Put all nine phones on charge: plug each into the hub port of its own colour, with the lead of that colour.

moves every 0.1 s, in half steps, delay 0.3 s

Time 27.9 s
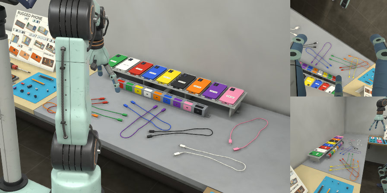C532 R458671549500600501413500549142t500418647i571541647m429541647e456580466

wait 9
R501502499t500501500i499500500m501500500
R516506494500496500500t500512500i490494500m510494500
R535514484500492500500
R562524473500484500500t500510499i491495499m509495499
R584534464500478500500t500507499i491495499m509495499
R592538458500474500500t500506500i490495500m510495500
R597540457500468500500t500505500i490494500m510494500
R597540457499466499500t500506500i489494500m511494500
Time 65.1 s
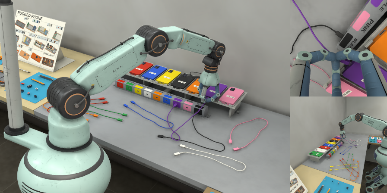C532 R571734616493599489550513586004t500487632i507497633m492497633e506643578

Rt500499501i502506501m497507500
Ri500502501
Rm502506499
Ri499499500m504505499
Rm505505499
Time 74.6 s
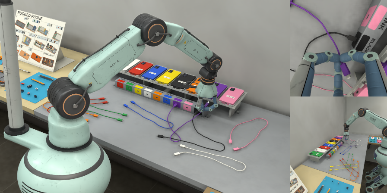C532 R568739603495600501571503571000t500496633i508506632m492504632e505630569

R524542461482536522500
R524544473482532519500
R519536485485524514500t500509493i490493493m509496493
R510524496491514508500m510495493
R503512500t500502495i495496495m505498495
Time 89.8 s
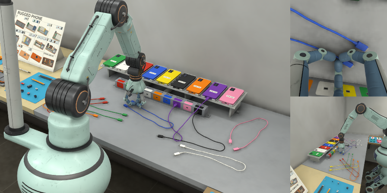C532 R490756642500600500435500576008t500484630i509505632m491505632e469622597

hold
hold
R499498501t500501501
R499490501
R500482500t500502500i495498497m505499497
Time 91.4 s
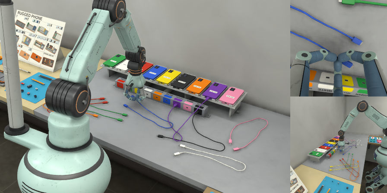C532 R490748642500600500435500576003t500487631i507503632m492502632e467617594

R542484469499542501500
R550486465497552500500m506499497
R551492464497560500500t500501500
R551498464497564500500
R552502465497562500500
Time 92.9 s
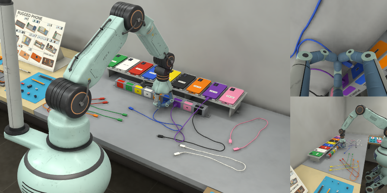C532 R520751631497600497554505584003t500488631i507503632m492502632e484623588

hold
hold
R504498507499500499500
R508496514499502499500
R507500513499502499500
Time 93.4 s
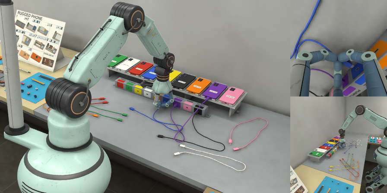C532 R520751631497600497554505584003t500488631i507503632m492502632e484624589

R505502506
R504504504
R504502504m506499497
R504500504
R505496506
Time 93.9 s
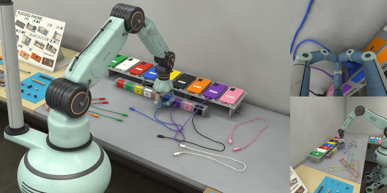C532 R522751633498600496555505583002t500488631i507502632m493502632e484625590

R507494507i493499497
R507494507m506500497
Rt500502499
Rm507501497
hold
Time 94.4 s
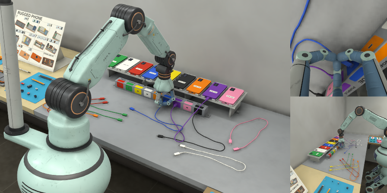C532 R523750634498600496555505583003t500487632i507500632m493500632e484626590

Rt500503499
hold
R507498507i493500496m507501496
R507496510
R508496512
R508498512
R509498513t500504498
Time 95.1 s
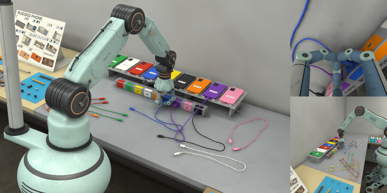C532 R523750634498600495555505583003t500487632i507499633m493499633e484626590

R511498515
hold
hold
hold
R503498503
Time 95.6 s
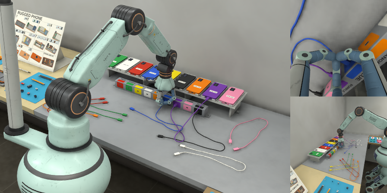C532 R524750635498600495555505583003t500486633i507498632m493498632e485627590

R499498499i494500497m507502497
R499498499t500503498i497501497m503501497
Rt500500499i502504499m498504499
Rt500499500i505506499m495506499
Ri505507500m495507500
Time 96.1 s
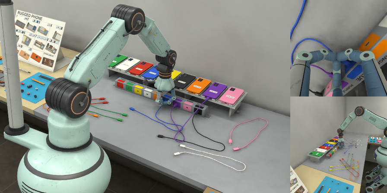C532 R523750635498600496555505583002t500487632i507500633m493500633e484626590

Rt500499501i505507501m496507501
Rt500499501i503506501m497506501
Ri502505501m498505501
Rm499504501
hold
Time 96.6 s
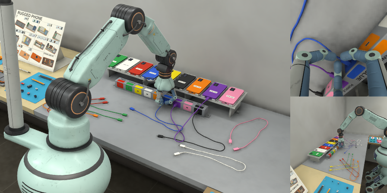C532 R523750635498600496555505583012t500486632i513506632m487506632e484626590

Rm500503501
Ri500502501
R503494503
R501486501
R503474494500504500500m501502501
R505460485500510500500i499500501
R507434472500520500500i499498500m501498500
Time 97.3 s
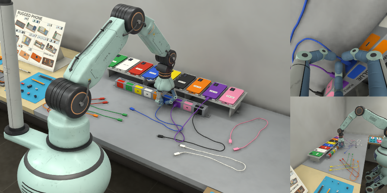C532 R523749635498600496555504583015t500486633i513508633m487508633e484626590

R513416458499530499500t500498499i501499499m499498499
R533422442499536499500i501499499
R554446431499540499500t500499500
R570472425499544499500
R575492425499542499500
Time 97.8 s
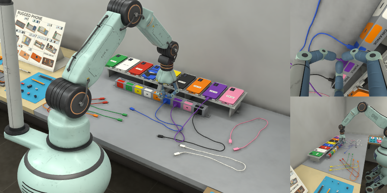C532 R525734629498600497567504574014t500485633i513508633m487509633e481615583

R580500424500542497500
R581500423500544497500
R580500424500544497500
R580500424500542497500
R580500424499542499500
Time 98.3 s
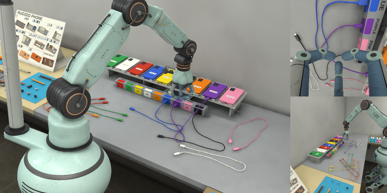C532 R544727609499600497591502542016t500484633i514508633m486508632e488611571

R580500424499542499500
R580500424500542497500
R581500423500544497500
R578506425500542497500
R577516424500542497500
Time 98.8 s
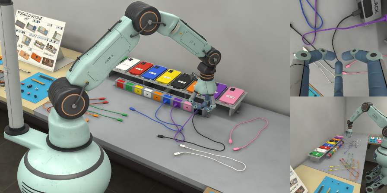C532 R566727587499600498600502503016t500484633i514508633m486508632e499616561

R574530427500544497500
R569544428499544499500
R564550433500540497500
R556550440500538497500
R541538456501528499500
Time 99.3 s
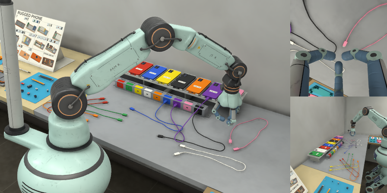C532 R587730566499600499592500461016t500484633i514508633m486508632e512627551

R525524474501518499500
R512510489
R501502499499502499500
hold
R500500500
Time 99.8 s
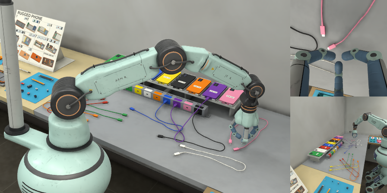C532 R601741552500600500576500436016t500484633i514508633m486508632e521643543

hold
R500500500
R500512506
R501534516500498500500
R501552518500496500500
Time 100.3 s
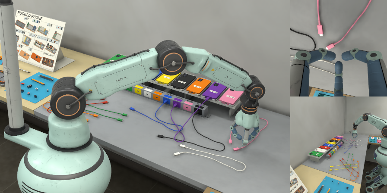C532 R601742552500600500576500435016t500484633i514508633m486508632e522644543

R499558514501494501500
R500550508
R500536503
R500520500
R497512500
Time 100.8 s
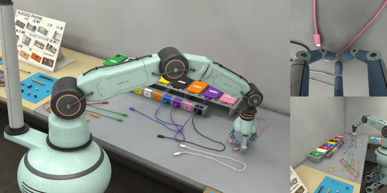C532 R601751555500600500578500437016t500484633i514508633m486508632e523651545

Rt500505500i502501502m504498500
hold
Rm504498500
Rt500504501i502501503m504498501
Rt500504501i503501503m503498501
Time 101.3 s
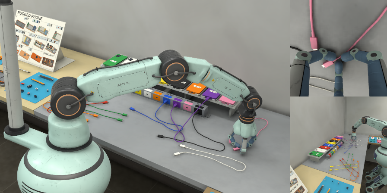C532 R601755555500600500578500437014t500485632i513507630m487508632e524654545

Rt500504501m503498501
Rt500500499i502501502m500499500
Rt500503498i497498500m505496497
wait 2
R497506500i497498500
R497498500
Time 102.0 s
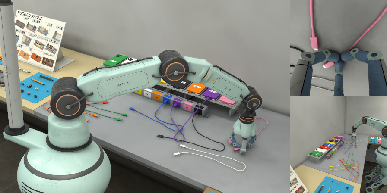C532 R601755555500600500578500437006t500492632i513508630m493505632e524654545

R497488500
R499480499i497498499
R500474500t500504497
R500472500
R500476500i499500500
Rt500504498
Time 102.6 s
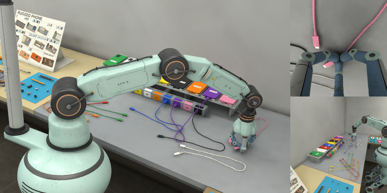C532 R601753555500600500578500437003t500492633i511506630m493505633e524652545

hold
hold
hold
R487496501500492500500
R473490500500482500500
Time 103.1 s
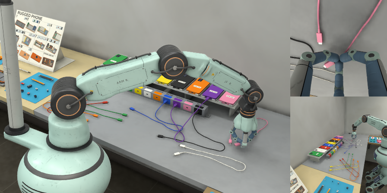C532 R601748555500600500578500437002t500493633i510506630m493506633e523649545

R455480501500466500500
R438474503500450500500
R429472506500438500500t500504497i499499500m505495496
R430474510499430501500
R431476517499428501500
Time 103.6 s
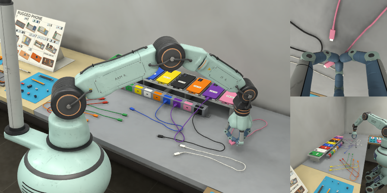C532 R595746555500600500586500449002t500493633i509506630m493506633e520641546

R434478523500428503500
R435480530500426503500
R436482534500426503500
R439484540499428501500
R443486544500426503500
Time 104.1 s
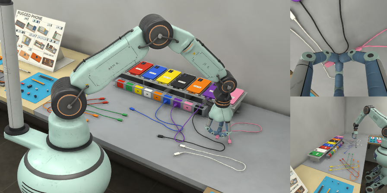C532 R575739560500600499598500519002t500493633i509505630m493506633e509622549

R447488549500428503500
R450490552500428503500
R452492555500426503500
R454492559500426503500
R455492560500426503500
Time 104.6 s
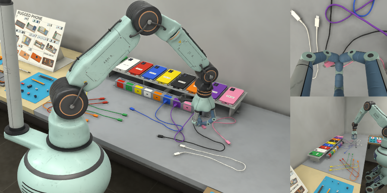C532 R558735572500600498563501578002t500493633i509505630m493506633e499612555

R461492561500428503500
R463492564501428504500
R470492565501428504500
R479492568500428503500
R483494573500426503500
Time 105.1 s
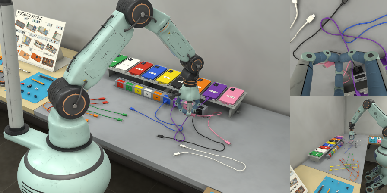C532 R546733589499600497496503600002t500493633i509505630m493506633e492609563

R490506572503426503500
R497524565503426503500
R504544548501428504500
R509558530501428504500
R511566517503428503500
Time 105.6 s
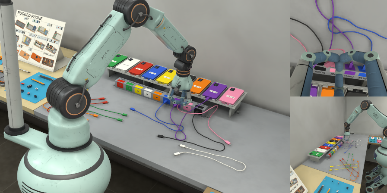C532 R541732608499600496432502574002t500493633i509505630m493505633e488612572

R511562506501434501500
R508546500501452501500
R506528500501470501500
R503512500501486499500
hold
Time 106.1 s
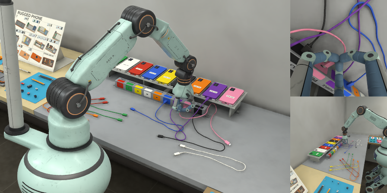C532 R544748614498600495402499518002t500493633i509505630m493505633e494624579

R500500500500500500500
hold
hold
hold
hold
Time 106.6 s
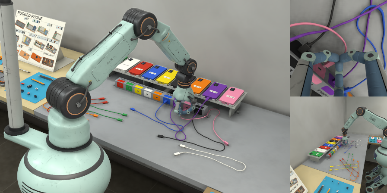C532 R544751614498600496400499508002t500493633i509505630m493505633e496627580

hold
hold
hold
hold
hold
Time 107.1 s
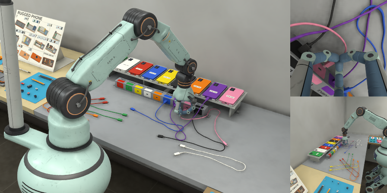C532 R544751614498600496400499508002t500493633i509505630m493505633e496627580

hold
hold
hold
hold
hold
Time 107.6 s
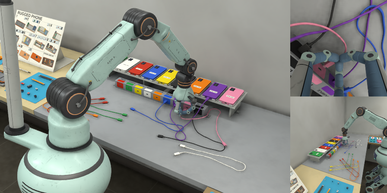C532 R544751614498600496400499509002t500493633i509505630m493505633e496627580

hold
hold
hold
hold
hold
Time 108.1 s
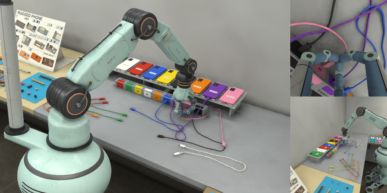C532 R544751614498600496400499509002t500493633i509505630m493505633e496627580

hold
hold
R500500500501500501500
hold
R504498502501500504500
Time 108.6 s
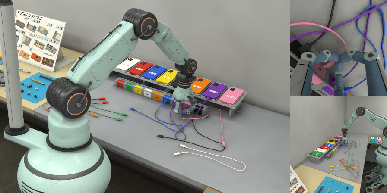C532 R544751614498600496400499509002t500493633i509505630m493505633e496627580

R504496504501500507500
R504496504501502510500
R503496503501502510500
R506498503502502509500
R504498502502502509500
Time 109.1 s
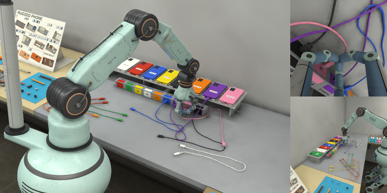C532 R545750615494600497401494509002t500493633i509505630m493505633e497628580

R503498503501500507500
R501498501501500504500
R501500504
R501504507
R501504507
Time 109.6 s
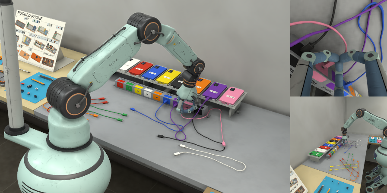C532 R545749616486599498401487510002t500493633i509505630m493505633e499631579

R500502506
R501500504
R504500504
R507500505
R507500507
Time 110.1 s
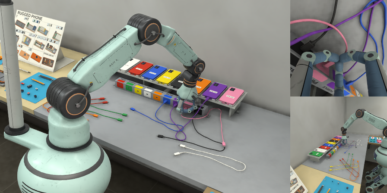C532 R545750617486599498401486510002t500493633i509505630m493505633e500632579

hold
hold
hold
R503496506
R504496507
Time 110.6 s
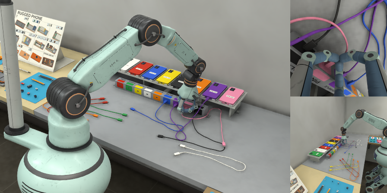C532 R546750618486599498401486510001t500493633i509505630m493506633e500633580

R507496510m505495496
R508498512
R507498513
R507498513
hold
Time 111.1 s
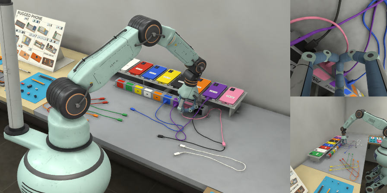C532 R547750618486599498402486510001t500493633i509505630m494506633e500634580

R505496512
hold
hold
R505498514
R504498516
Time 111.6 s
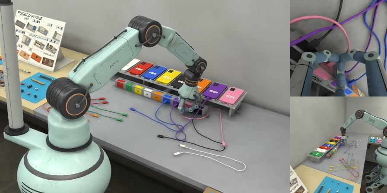C532 R547750618485599498402486510002t500493633i509505631m496508633e500634580

R505498517
hold
R506496519
hold
hold
R498498507
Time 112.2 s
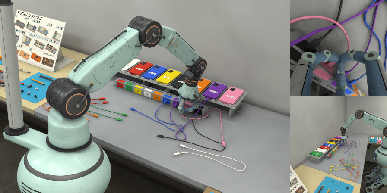C532 R547750619485599498402486510002t500493633i510505631m496508633e500635580

R492498497
R492498497t500502498i499500500m501496497
Rt500497499i502501501m496499499
Rt500494499i503502502m493501499
Rt500494500m493501500
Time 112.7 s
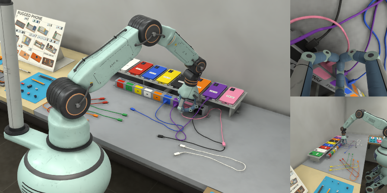C532 R547749618486599499401486510002t500492633i509505630m495507633e500633580

Rt500495501i504503503m494501501
Ri502501501m497500500
Rt500499500m499500500
Rt500501500
hold
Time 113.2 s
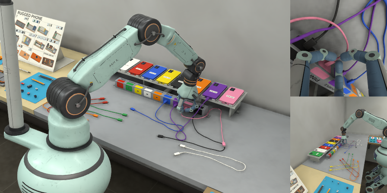C532 R546749618486599498401486510011t500486632i511506632m489507632e500633580

hold
R500494500
R499486499
R496476493
R491464484499502499500
R484440474500504497500
R475424461500504494500t500498500i501501500m499501500
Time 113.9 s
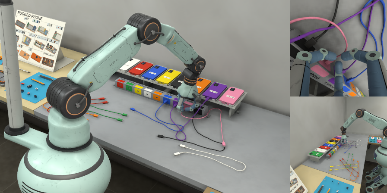C532 R546747618486599498401486510013t500486633i513507632m487507632e499632580

R465428448500504494500
R457440433500506494500
R454464423499506493500
R450488419497506494500
R448510417499506496500
